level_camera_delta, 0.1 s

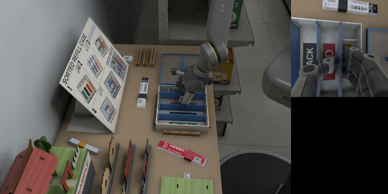R 116 856 841, -32 93 20, 14 -16 98, 0, tips 0 -12 175, 30 11 179, 0 10 178, -30 10 178. Base. Camera 894, -3 71 70, 100 4 0

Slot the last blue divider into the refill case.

R500500500500500500504t500497500i500503500m500503500r500503500
